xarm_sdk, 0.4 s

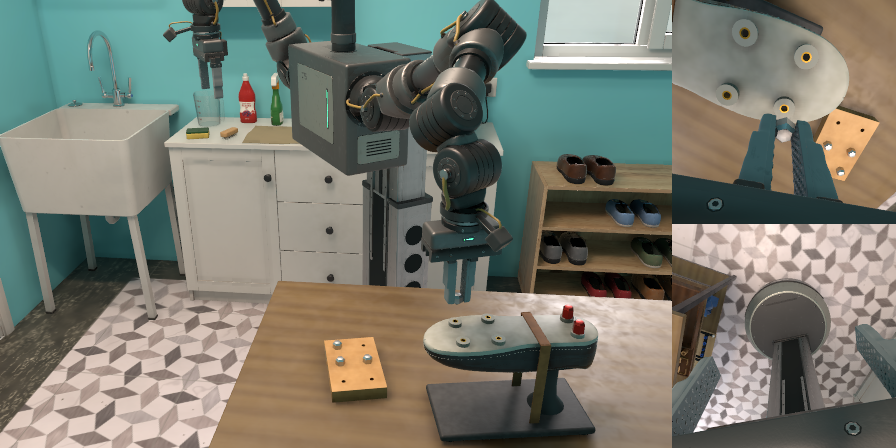R 382 -63 398, 0 0 -100, 0 -100 0, 110. L 240 772 222, 0 0 -100, 97 -25 0, 15. Camera 765 1437 726, -39 -82 -42, -90 44 -1
right.set_servo_cartesian([382.0, -63.3, 398.4, 180.0, 0.1, 0.0])
right.set_gripper_position(850)
left.set_servo_cartesian([239.6, 772.1, 222.1, -179.8, 0.1, 75.6])
left.set_gripper_position(114)

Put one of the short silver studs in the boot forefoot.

right.set_servo_cartesian([381.7, -63.8, 398.4, 180.0, 0.0, -0.1])
left.set_servo_cartesian([239.3, 771.4, 218.4, -179.8, 0.1, 75.6])
left.set_gripper_position(73)
